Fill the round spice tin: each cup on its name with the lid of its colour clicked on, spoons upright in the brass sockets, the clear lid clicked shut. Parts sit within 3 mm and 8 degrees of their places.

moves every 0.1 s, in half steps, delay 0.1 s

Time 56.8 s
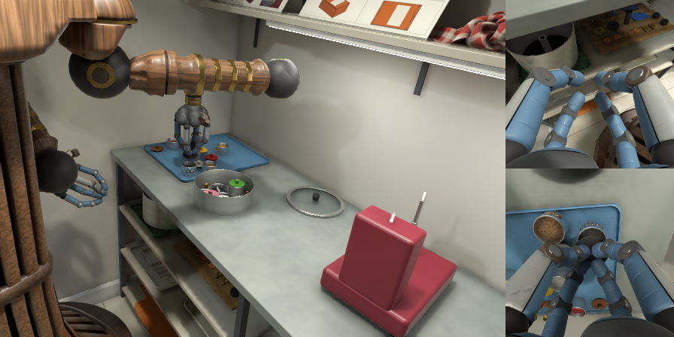C525 R454643583501600501402501519009t500487679i517500679m500515679r488500678e520551506 L379684554584549522551440439029t500525678i524500678m500476678r476500678e384617464

hold
hold
R498518501t501511494i480500489r515501491
R500536504t501511494
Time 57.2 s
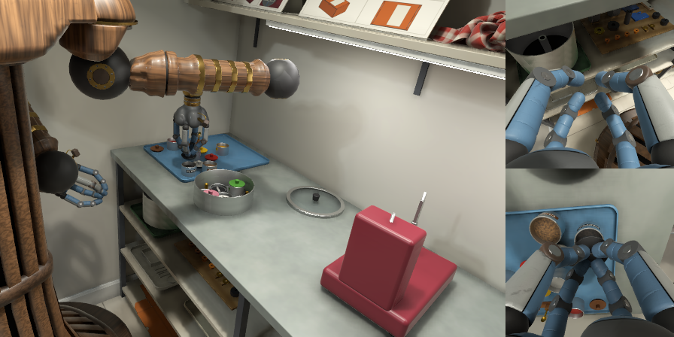C525 R454643583500600500402500519009t500487679i517500679m500515679r488500678e520551506 L379684554584549522551440439029t500525678i524500678m500476678r476500678e384617464

R501538504t501511494
R501530502501500502500t501511493i480500488
R497524499t501511493
R497518497500500500500t501511494
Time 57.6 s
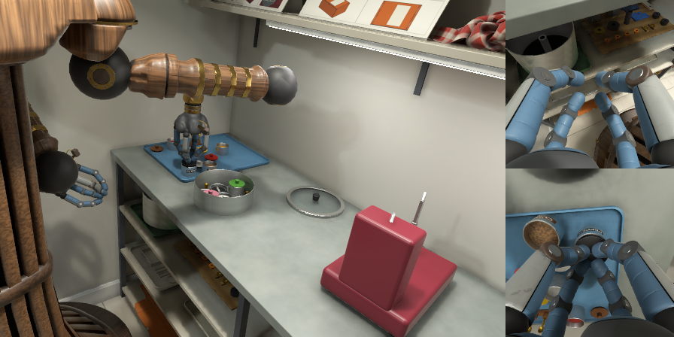C525 R454651584499600500402499519009t500487679i517501679m500516679r488500678e520557506 L379684554584549522551440439029t500525678i524500678m500476678r476500678e384617464

R497516499t501511494
R497520499t501511494e499506503
Rt500512493i481500489m500482489r517500489
hold
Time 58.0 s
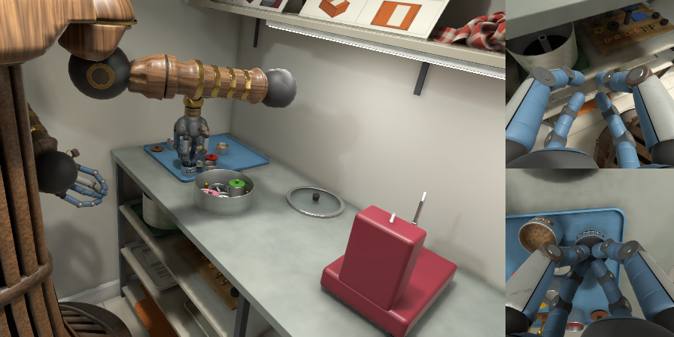C525 R454653584499600500402499519009t500487678i517500679m500515679r488500678e519557507 L378683554584549522551440439029t500525678i524500678m500476678r476500678e384617464

hold
R497498497
R497476497
R497442499
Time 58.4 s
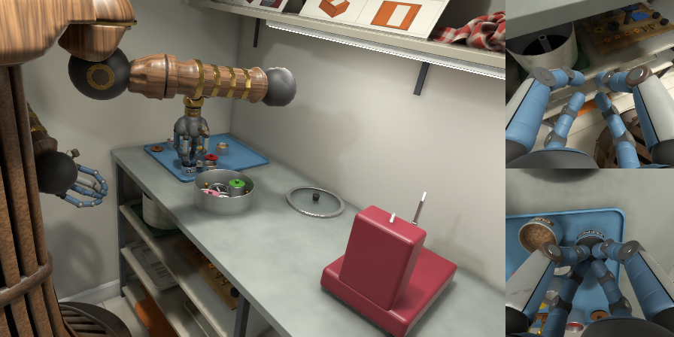C525 R454653583499600500402499519009t500487678i517501679m499516678r488500678e519557507 L379684554584549522551440439029t500525678i524500678m500476678r476500678e384618464

R499416496500502500500e505452491 Le499498498
R508422488500506500500e510452481
R523438476500508500500
R544458459500514500500
